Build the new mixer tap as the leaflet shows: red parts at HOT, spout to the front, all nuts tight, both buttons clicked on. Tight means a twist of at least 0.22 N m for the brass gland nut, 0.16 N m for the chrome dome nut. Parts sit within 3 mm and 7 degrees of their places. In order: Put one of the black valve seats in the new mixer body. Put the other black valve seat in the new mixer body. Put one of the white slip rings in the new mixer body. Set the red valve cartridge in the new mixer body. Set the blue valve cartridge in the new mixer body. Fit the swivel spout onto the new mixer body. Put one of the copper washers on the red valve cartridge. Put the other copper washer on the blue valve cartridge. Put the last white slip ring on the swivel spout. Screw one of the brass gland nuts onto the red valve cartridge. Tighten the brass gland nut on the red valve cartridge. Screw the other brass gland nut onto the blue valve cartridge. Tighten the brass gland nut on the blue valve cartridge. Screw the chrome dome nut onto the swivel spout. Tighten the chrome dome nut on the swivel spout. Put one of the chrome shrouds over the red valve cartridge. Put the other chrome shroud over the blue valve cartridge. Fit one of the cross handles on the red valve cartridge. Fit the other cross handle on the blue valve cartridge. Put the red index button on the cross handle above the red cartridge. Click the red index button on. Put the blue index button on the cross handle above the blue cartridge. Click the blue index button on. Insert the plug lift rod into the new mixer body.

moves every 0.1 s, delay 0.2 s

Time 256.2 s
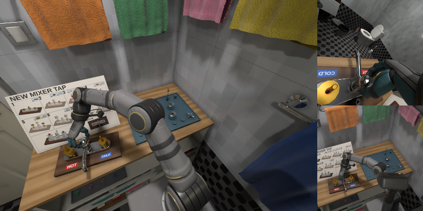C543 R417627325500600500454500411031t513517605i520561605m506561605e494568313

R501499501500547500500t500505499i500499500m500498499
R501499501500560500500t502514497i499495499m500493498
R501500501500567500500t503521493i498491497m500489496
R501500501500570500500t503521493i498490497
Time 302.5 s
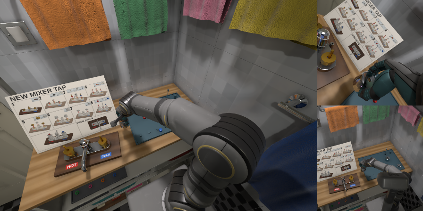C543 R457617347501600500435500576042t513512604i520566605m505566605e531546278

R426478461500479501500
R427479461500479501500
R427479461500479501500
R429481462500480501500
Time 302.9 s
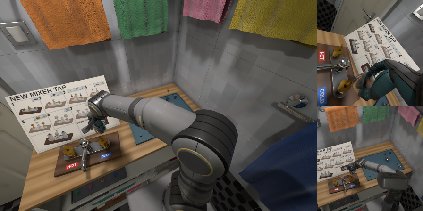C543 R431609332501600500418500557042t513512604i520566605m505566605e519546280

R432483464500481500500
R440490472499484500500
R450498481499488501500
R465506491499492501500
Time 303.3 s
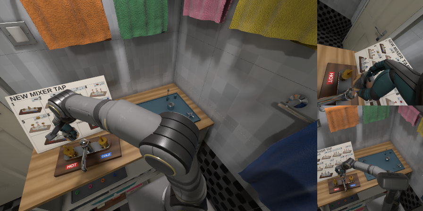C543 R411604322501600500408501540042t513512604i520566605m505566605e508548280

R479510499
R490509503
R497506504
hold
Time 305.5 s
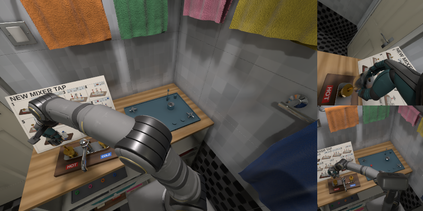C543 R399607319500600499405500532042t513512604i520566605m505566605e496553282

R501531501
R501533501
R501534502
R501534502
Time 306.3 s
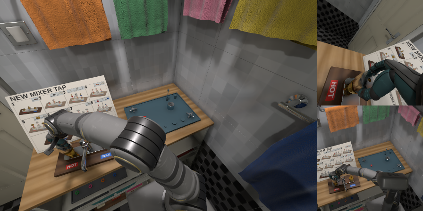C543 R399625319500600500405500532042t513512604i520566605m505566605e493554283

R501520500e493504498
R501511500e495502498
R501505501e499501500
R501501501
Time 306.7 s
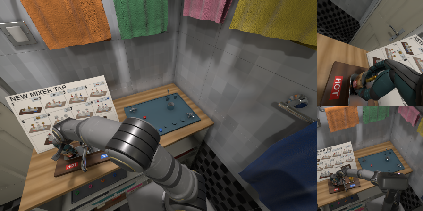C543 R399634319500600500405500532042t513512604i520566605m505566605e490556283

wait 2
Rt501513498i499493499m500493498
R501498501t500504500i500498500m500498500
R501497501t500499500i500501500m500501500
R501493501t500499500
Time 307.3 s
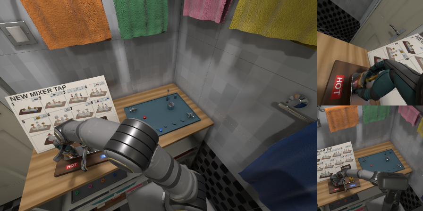C543 R399635319500600500405500532043t513511604i520567605m505566605e490556283

R501479501t500499500i500502500m500502500
R501463501500501501500t500498500i500502500m500502500
R506445504500505501500t500495500i500506500m500506500
R516438510500510500500t500493500i500507500m500508500
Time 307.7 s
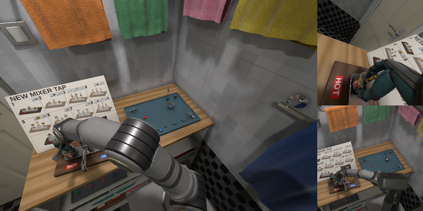C543 R399630319500600500405500532047t513509605i520569605m505568605e492555283

R535450523500515500500
R553471536500518500500
R567492546500519500500
R572503549500520500500
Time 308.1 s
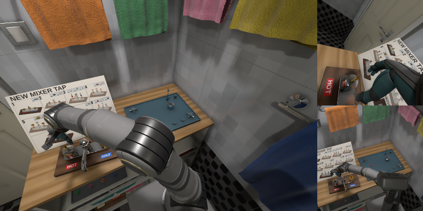C543 R407614325500600501410499544060t513503605i520576605m505576605e501551281

R573507550500520499500
R573508549500520499500
R573509550500520499500
R573509549500520500500
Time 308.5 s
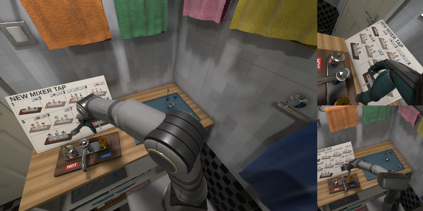C543 R427615338499600501420499561061t513502605i520576605m505576605e510548281

R573509549500520500500
R574508549500520500500
R573508550500520499500
R573509550500520499500
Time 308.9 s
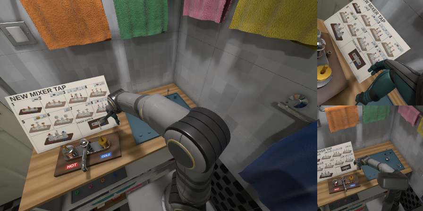C543 R450618354499600501436499577061t513502605i520576605m505576605e519546281

R573509550500520499500
R573509549500520500500
R573508549500520500500
R573508550500520500500
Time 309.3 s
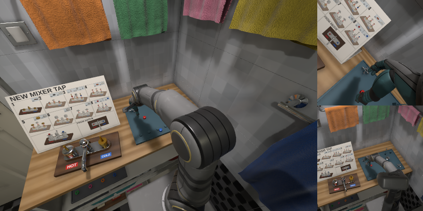C543 R473621370500600500454500589061t513502605i520576605m505576605e521546282

R574508550500520500500e476508526
R573509550500520499500e476511533
R570510548500520499500e479514537
R565511545501518499500e486516540
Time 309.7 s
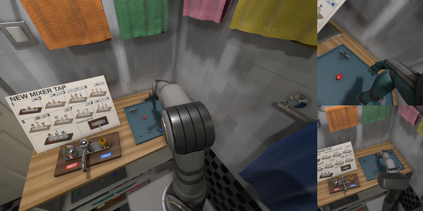C543 R499624388499600500478500597061t513502605i520576605m505576605e514548291

R555515539501515500500
R543517532501511500500
R528518523
R517516515
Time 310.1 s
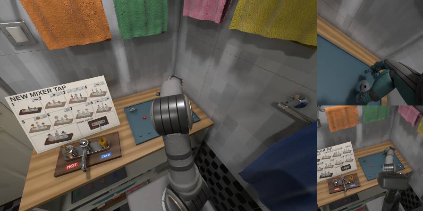C543 R517628400500600500494500600061t513502605i520576605m505576605e511552300

R508511508
hold
hold
hold
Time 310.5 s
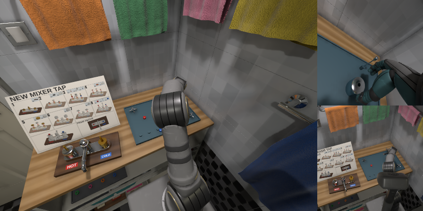C543 R522633405500600500498500600061t513502605i520576605m505576605e511556308

hold
hold
R499500500
hold
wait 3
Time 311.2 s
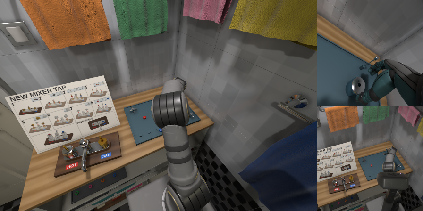C543 R522633405500600500498500600061t513502605i520576605m505576605e511556308

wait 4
R500508500
R499517500
R500526500
R500528500
R501524500
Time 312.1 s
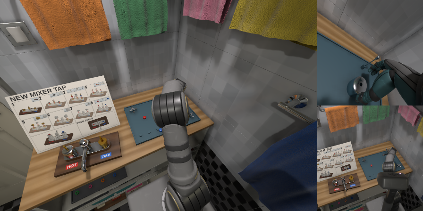C543 R522637405500600500498500600061t513502605i520576605m505576605e511557309

R500518500
hold
hold
R500501500
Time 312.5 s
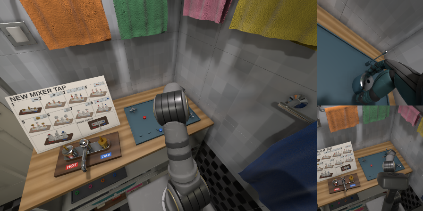C543 R522644405500600500498500600061t513502605i520576605m505576605e512559312

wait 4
Rt500505500i500495500m500495500
hold
Rt500505500i500495500m500495500
Rt500504500i500495500m500495500
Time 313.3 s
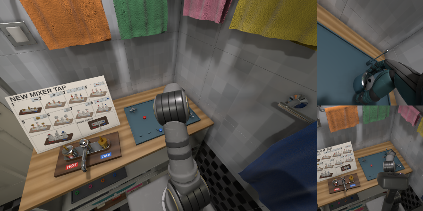C543 R522644405500600500498500600057t513504605i520573605m505574605e512559312

Rt500504500i500495500m500495500
Rt500504500i500495500m500495500
Rt500504500i500495500m500495500
Rt500499500i499500500m500498500
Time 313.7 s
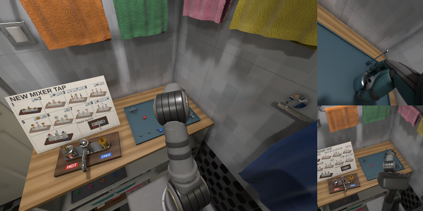C543 R522644405500600500498500600046t513509605i520567605m505568605e512559312

Rt500506500i500498500m500498500
Rt501513499i499495500m500496499
Rt501519497i499492499m500493498
Rt501517498
Rt501517497i499490498m500491497
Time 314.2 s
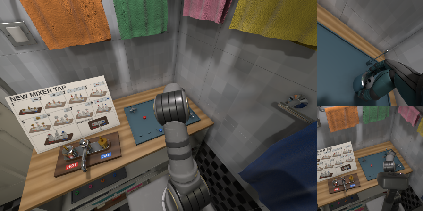C543 R522644405500600500498500600043t513511605i520566606m505566605e512559312

hold
Rm500491498
hold
hold
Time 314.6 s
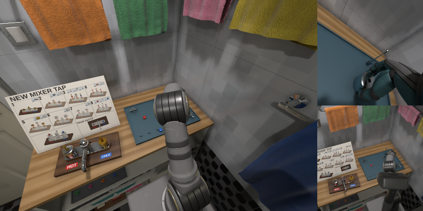C543 R522644405500600500498500600042t513511605i520565605m505565605e512559312

R497485497500498500500
R491471492500494500500
R474462478500489500500
R458463464500484500500
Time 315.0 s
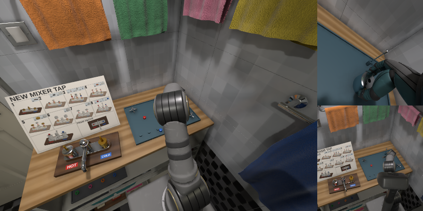C543 R521641404500600500496500600042t513511604i520565605m505565605e512557310

R444468452499481500500
R438471447499480500500
R436473445499479500500
R436474444499479500500
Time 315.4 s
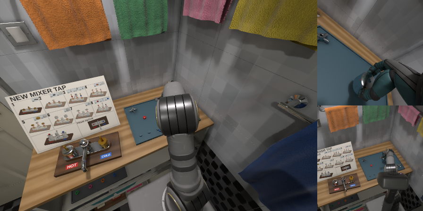C543 R506629391500600500477500597042t513511604i520565605m505565605e514550295

R436474444499479500500
R436474444499479500500
R436474444500479500500
R436474445500479500500t500518497i500492499
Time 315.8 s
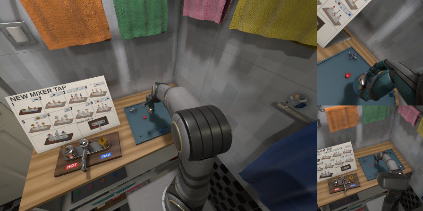C543 R486621373500600500456500590042t513511604i520565605m505565605e524546282

R436474445500479500500
R436474445499479500500
R436474445499479501500
R436474445499479501500
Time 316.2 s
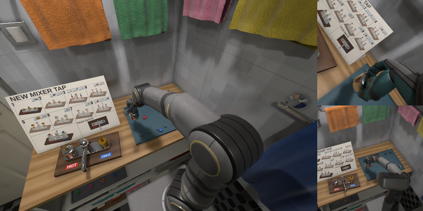C543 R468614358501600501439500579042t512511604i520565605m505565605e529546277

R438476447499480501500
R441479451499481500500
R448487460499485500500
R457496471500489500500
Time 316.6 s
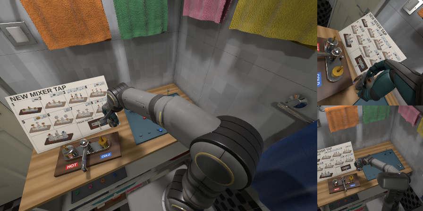C543 R446605338500600500421500561042t512511604i521565605m505565605e529546276

R471505486500493501500
R483510497
R493509503
hold
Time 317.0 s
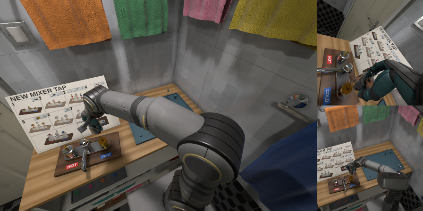C543 R434605331500600500415500553042t512511604i521565605m505565605e523546278

hold
hold
hold
Rt502518497i499491499
hold
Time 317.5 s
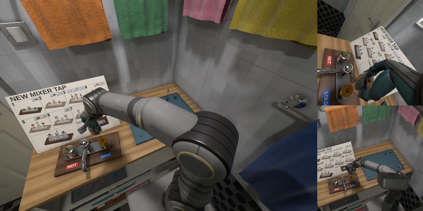C543 R434607331500600500415500552042t512511604i521565605m505565605e522546278

R502500502
hold
hold
hold
hold
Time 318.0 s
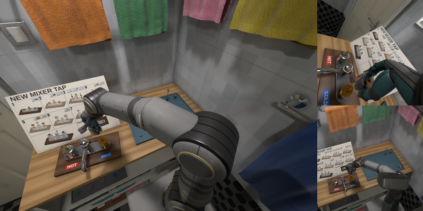C543 R434607332500600500415500552042t513511604i521565605m505565605e522546278

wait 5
R500508500
R501517500
R501527500
R501531500500500501500
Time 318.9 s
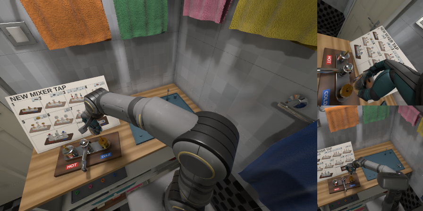C543 R434608332500600500415500552042t513511604i521565605m505565605e522546278

R501533500
R501534501
R501534501
R501534501
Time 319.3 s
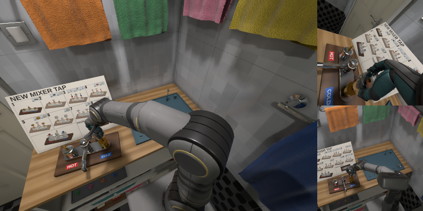C543 R434619331499600500415499552042t513511604i521565605m505565605e520546279

R501534501
R501532501
R501527501
R500520500
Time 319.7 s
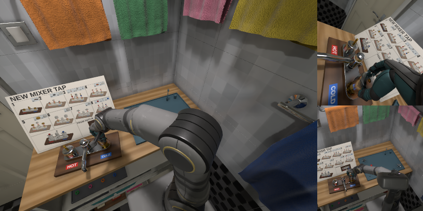C543 R434629332499600500415499552042t513511604i521565605m505565605e517546281

R500512500
hold
hold
hold
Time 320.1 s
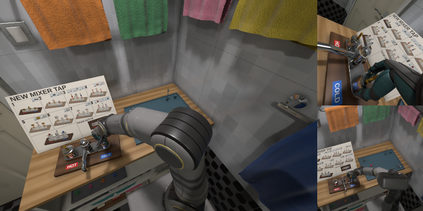C543 R434635331499600500415499552042t513511604i521565605m505565605e513547282

R501499501t502513498i499493499m500494499
Rt501505500i500498500m500498500
R500497501t500499500i500501500m500501500
R500495501t499499500i500501500m500501500
R500488501t499499500i500502500m500502500
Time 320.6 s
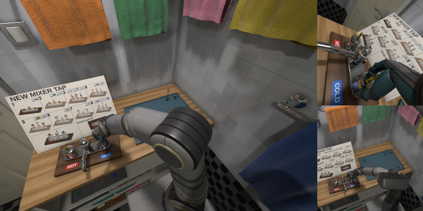C543 R434635331499600500415499552043t514510604i521566605m506566605e513547282

R501481500t500498500i500502500m500502500
R501472500t500495500i500506500m500506500
R501468500m500506500
R500471501t500498500
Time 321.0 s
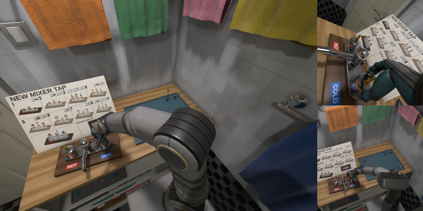C543 R434630331499600500415499552050t513507605i521569606m506569606e515547281

R500478501
R500487501i499501500
hold
hold
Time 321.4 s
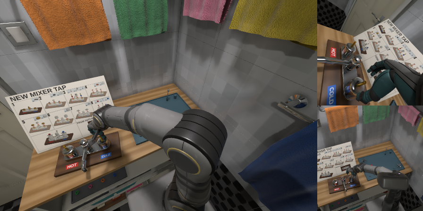C543 R434622331499600500415499552056t513505605i520573605m506573605e519546280

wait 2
Ri500501500
Rt500496500i499505500m499490497
Rt500491500i496510500m498474485
Rt500487499i494513499m499468469
Rt500488499i494510498m501475466
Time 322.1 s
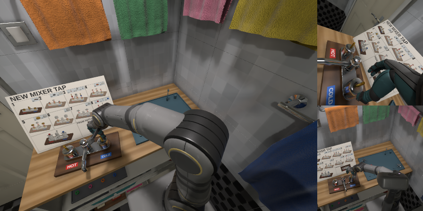C543 R434622331499600500415499552056t513503605i519577606m505567604e519546280

Rm501488476
hold
Ri500501500m500498494
Rm500500495
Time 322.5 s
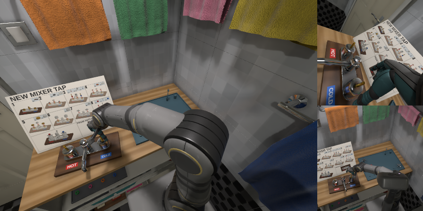C543 R434622331499600500415499552060t513490603i513588604m505538570e519546280

hold
hold
R506500514500499500500t500510501i500495501
R513501528500497500500t500516501i500490501
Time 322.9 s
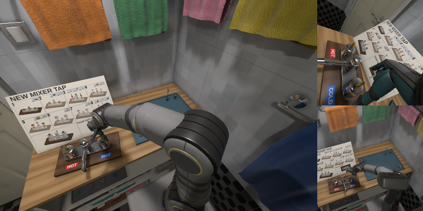C543 R434622331499600500415499552061t513489603i513589604m505536563e519546280

R522503548500495500500t500515501i500488501
R528504561500494500500t500513500i500490500
R532504570500493500500t500513500i500490499
R533504574500492500500t500506500i500489500e473511529
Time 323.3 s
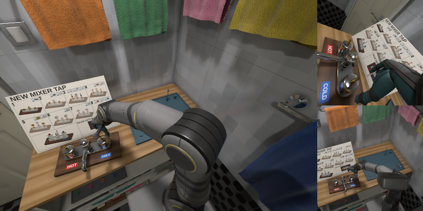C543 R438622340499600500413500549040t513504604i513577606m505537562e516547283

R534504574500491500500t500505500i500490500
R533504574501491500500i500495500
R534505574501491500500i500497500
R533506572501492500500t500499500
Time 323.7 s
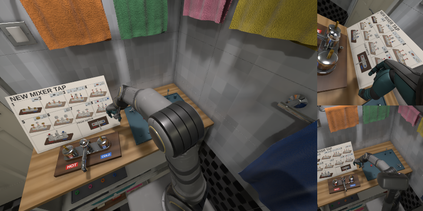C543 R447624360500600499410500543026t513513604i513566605m505537562e510549290

R530511567501492500500t500504499i500493499m500500499
R526516559501493500500t500502500i500499500m501500500
R516524544500495500500t500505500i500496500
R505529528500497500500t500500501i500502500m500500501
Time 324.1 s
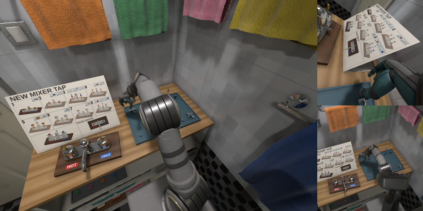C543 R458626386500600500406500533020t513516604i513560605m505537562e503560310

R497527515500498500500t500499500
R495520509
R497511505
hold
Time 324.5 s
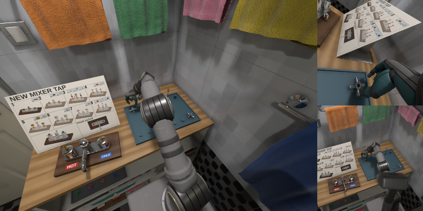C543 R460635396500600499404500529020t513517605i513562605m505536562e501568318

hold
R500500500
hold
hold
hold
